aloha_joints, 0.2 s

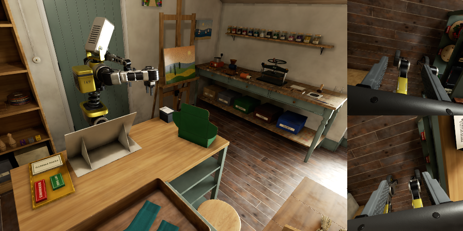R joints 95 35 -101 104 92 -81 69, 426 -116 178, 0 0 -100, 1 -100 0, 60. L joints 91 52 -96 123 88 -84 71, 363 176 180, 0 -1 -100, 1 -100 1, 60. Torso joints 458. Base. Camera -387 -1523 845, 54 69 -48, 80 -60 4
[1.594, 0.900, -1.682, 2.138, 1.535, -1.473, 1.245, 0.54, 1.666, 0.604, -1.770, 1.822, 1.607, -1.408, 1.198, 0.54, 0.458, 0.000, 0.000, 0.000]

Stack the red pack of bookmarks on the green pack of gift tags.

[1.594, 0.901, -1.682, 2.138, 1.534, -1.472, 1.245, 0.54, 1.666, 0.603, -1.770, 1.822, 1.608, -1.409, 1.199, 0.54, 0.458, -0.066, 0.001, -0.041]
